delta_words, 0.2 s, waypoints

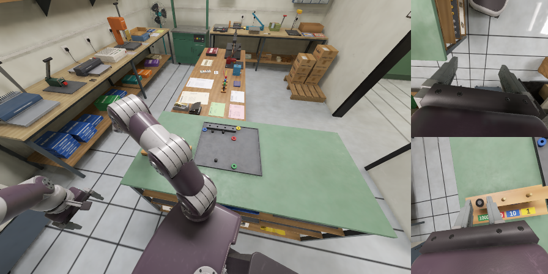R -345 613 554, 11 82 56, 98 0 -20, 33. L -450 590 119, 0 100 0, -32 0 -95, 94. Base. Head -65 50. Camera 802, 0 77 64, 100 0 0

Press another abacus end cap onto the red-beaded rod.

R right 33 up 25 near 17 ccw 1 open 4 L right 0 tipaway 0 B500500500 E503500
